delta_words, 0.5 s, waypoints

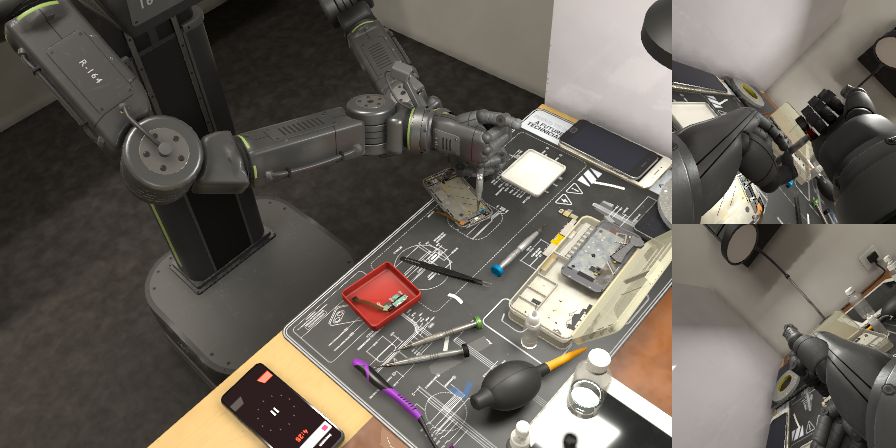R 178 603 688, 94 2 34, 34 -5 -94, 0, tips 46 84 65, 19 39 47, 4 38 45, -11 35 39, -24 36 53. L 128 679 661, -3 0 -100, -100 0 3, 0, tips 15 -28 91, 16 -45 92, 5 -37 53, -8 -34 48, -18 -34 44. Base. Camera 763, -8 75 66, 99 11 0

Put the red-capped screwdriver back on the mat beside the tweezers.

R right 0 tipaway 0t501500501i500502499m500502499r500501499l499501499 L right 0 tipaway 0 close 1t500492496i501506497m500500500r500500500l500500500 B500500500
